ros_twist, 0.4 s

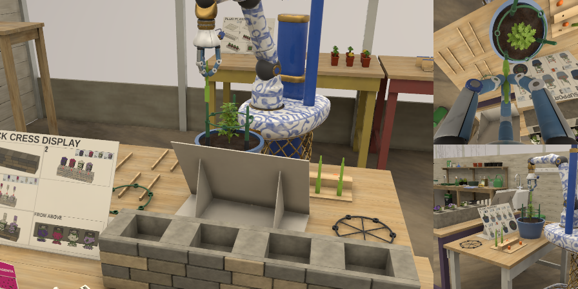R 522 5 417, 0 0 -100, 50 87 -1, 4, tips 0 -10 146, 10 6 146, -8 5 146. Base. Camera 1725 886 769, -76 -53 -39, -57 82 0

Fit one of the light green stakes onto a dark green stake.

twist: {linear: {x: 0.003, y: 0.000, z: -0.017}, angular: {x: 0.00, y: 0.00, z: 0.00}}
gripper: {position: 0.000}
thumb: {thumb_x: 0.000, thumb_y: 0.000, thumb_z: 0.000}
index: {index_x: 0.000, index_y: 0.000, index_z: 0.000}
middle: {middle_x: 0.000, middle_y: 0.000, middle_z: 0.000}
cmd_vel: {linear: {x: 0.000, y: 0.000}, angular: {z: 0.000}}
